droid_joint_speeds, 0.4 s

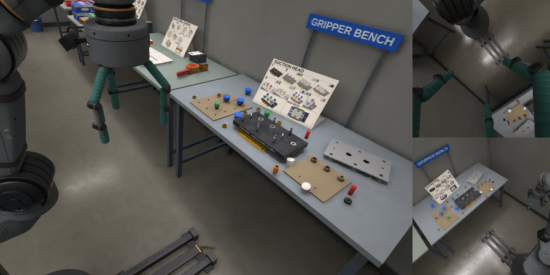R joints 52 -31 1 62 -70 159 -91, 374 -208 453, 0 0 -100, 0 100 0, 128. Torso joints 748. Base. Camera 222 -636 748, 53 61 -59, 79 -60 8

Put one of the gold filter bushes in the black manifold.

[0.00, 0.00, 0.00, 0.00, 0.00, 0.00, 0.00, 0.00, 0.000, 0.329, -0.004, 0.000]
